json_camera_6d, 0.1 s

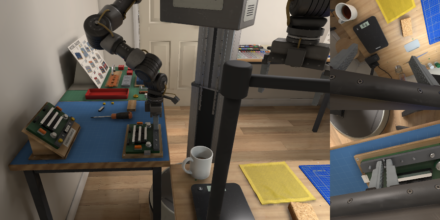R -40 68 1034, -1 88 47, 6 47 -88, 8. L 295 -41 572, -2 88 47, 81 29 -51, 110. Camera 590, 2 -88 -47
{"right": {"position": [-0.040, 0.068, 1.034], "rotation": [0.998, -0.018, 0.054, 0.056, 0.473, -0.879], "gripper": 0.008}, "left": {"position": [0.295, -0.041, 0.572], "rotation": [0.587, -0.371, 0.719, 0.809, 0.286, -0.513], "gripper": 0.110}}

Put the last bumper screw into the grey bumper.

{"right": {"position": [-0.040, 0.070, 1.034], "rotation": [0.876, 0.240, -0.419, -0.482, 0.405, -0.777], "gripper": 0.000}, "left": {"position": [0.295, -0.041, 0.572], "rotation": [0.586, -0.372, 0.720, 0.810, 0.286, -0.512], "gripper": 0.110}}
